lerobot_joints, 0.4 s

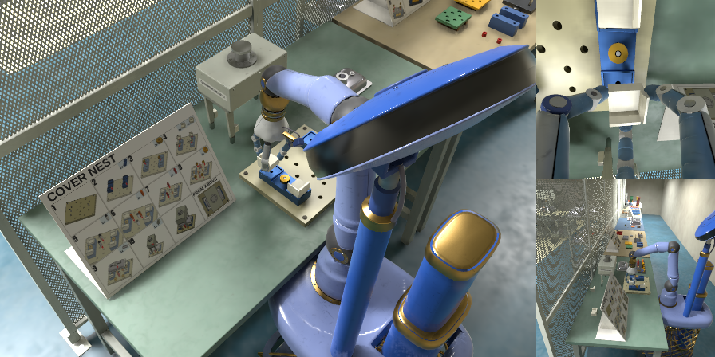R joints -9 1 -26 117 7 64 -81, 393 -75 99, 0 10 -100, 48 88 9, 44, tips 0 -31 147, 28 17 148, -22 13 149. Torso joints 432. Base. Camera -272 618 1146, 45 -47 -76, -72 -70 0
{"j1.pos": -9.1, "j2.pos": 1.3, "j3.pos": -26.1, "j4.pos": 116.6, "j5.pos": 6.5, "j6.pos": 63.8, "j7.pos": -81.5, "grip.pos": 31, "thumb_x.pos": 0.0, "thumb_y.pos": -31.0, "thumb_z.pos": 146.6, "index_x.pos": 28.2, "index_y.pos": 17.4, "index_z.pos": 147.9, "middle_x.pos": -22.4, "middle_y.pos": 13.1, "middle_z.pos": 149.4, "t1.pos": 432.0, "forward.pos": 0.0, "left.pos": 0.0, "turn_left.pos": 0.0}

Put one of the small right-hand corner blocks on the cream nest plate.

{"j1.pos": -7.9, "j2.pos": 2.1, "j3.pos": -26.9, "j4.pos": 119.1, "j5.pos": 8.3, "j6.pos": 60.7, "j7.pos": -83.6, "grip.pos": 20, "thumb_x.pos": 0.0, "thumb_y.pos": -23.8, "thumb_z.pos": 144.5, "index_x.pos": 22.3, "index_y.pos": 12.5, "index_z.pos": 146.3, "middle_x.pos": -16.2, "middle_y.pos": 9.0, "middle_z.pos": 147.2, "t1.pos": 432.0, "forward.pos": 0.0, "left.pos": 0.2, "turn_left.pos": 0.0}
